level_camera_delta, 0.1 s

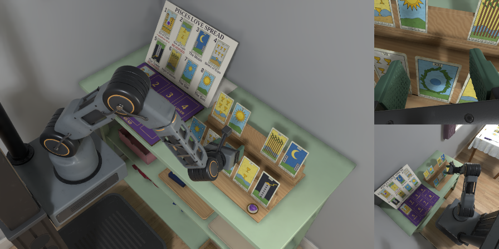R 143 972 717, 50 44 74, 86 -16 -49, 74. Base. Camera 1121, 0 76 64, 100 0 0

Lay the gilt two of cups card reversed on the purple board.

R528513472511516502500 B500500500
